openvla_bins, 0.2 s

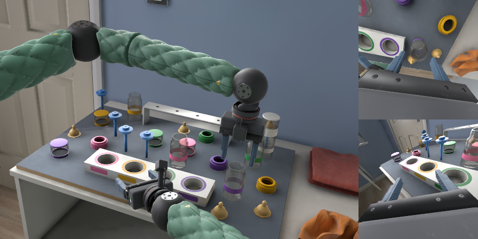R -121 162 990, -48 -22 85, 87 -17 46, 86. L 158 103 974, -7 89 45, 93 22 -30, 66. Base. Camera 675, 6 -89 -45

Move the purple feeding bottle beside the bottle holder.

128 128 128 128 128 128 199 127 136 132 128 128 128 153 128 128 128
